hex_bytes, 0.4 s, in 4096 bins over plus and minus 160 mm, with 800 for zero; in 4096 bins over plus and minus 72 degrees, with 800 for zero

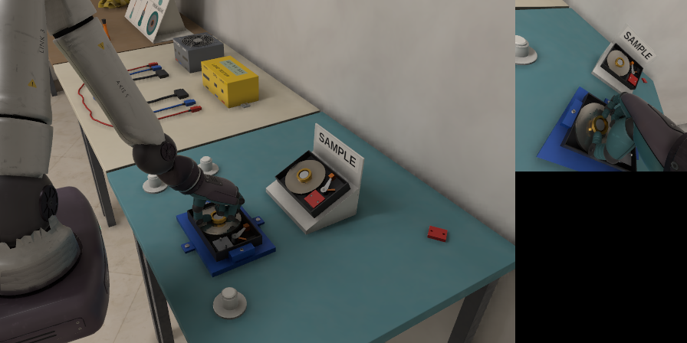R -84 643 729, 0 100 -1, 91 0 41, 18, tips 19 23 107, 17 67 108, 6 45 63, -10 43 56, -22 42 51. Base. Camera 668, 0 58 82, 100 1 0

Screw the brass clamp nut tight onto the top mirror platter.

80D7DE7F580980CD24F998008008008008008008008008008008008008008008007FF801800
